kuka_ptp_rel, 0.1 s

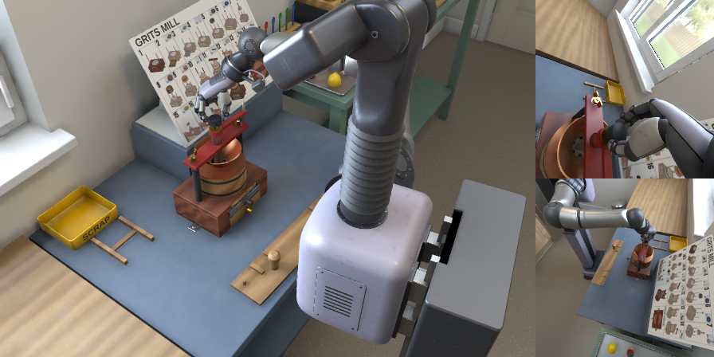R joints 132 81 48 93 -64 -56 -31, 497 -341 1041, 0 3 -100, 82 57 2, 22, tips 12 20 105, 19 55 106, 6 55 105, -8 36 47. Torso joints 815. Base. Camera -55 506 1795, 32 -65 -69, -90 -44 -1

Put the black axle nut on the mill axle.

PTP_REL {A1 -0.21, A2 0.02, A3 -0.15, A4 0.02, A5 0.03, A6 0.33, A7 -0.16}
GRIP(7.1)
